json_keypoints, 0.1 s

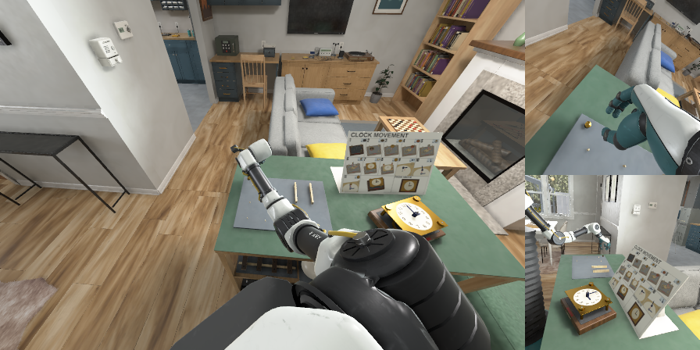R 600 -379 96, 9 12 -99, 79 -62 0, 25, tips 15 27 124, 24 67 125, 7 68 125, -10 40 66, -21 39 59. Base. Head -35 46. Camera 58 -51 698, 57 -40 -72, -58 -81 0
{"arm": {"points": [588.7, -394.0, 214.4, 582.1, -365.4, 95.9, 617.5, -393.3, 95.8], "thumb": [15.2, 27.3, 124.0], "index": [23.7, 67.2, 125.2], "middle": [6.6, 67.6, 124.8], "ring": [-9.7, 40.1, 65.7], "little": [-21.0, 39.3, 59.2]}, "base": [0.0, 0.0, 0.000], "head": [-0.619, 0.800]}

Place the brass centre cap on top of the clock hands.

{"arm": {"points": [608.4, -369.0, 187.6, 593.5, -351.1, 67.7, 629.5, -379.5, 67.7], "thumb": [15.2, 26.7, 123.9], "index": [23.7, 67.5, 125.2], "middle": [6.8, 67.8, 124.7], "ring": [-9.7, 40.1, 65.9], "little": [-20.9, 39.1, 59.8]}, "base": [0.1, 0.1, 0.000]}
